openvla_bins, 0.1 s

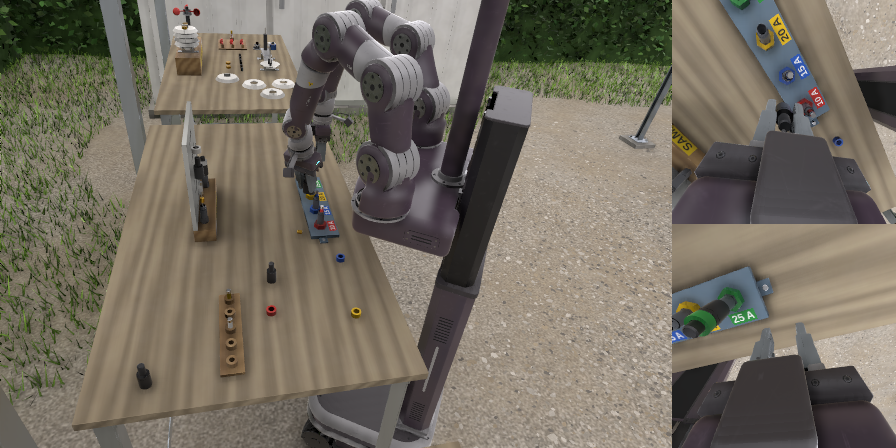R -54 -239 1559, -7 81 58, -11 -59 80, 34. L -82 -113 1302, 7 63 78, 86 35 -37, 24. Base. Camera 815, 8 -80 -59

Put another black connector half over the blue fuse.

128 128 128 128 128 128 91 133 125 136 126 140 137 0 128 128 128
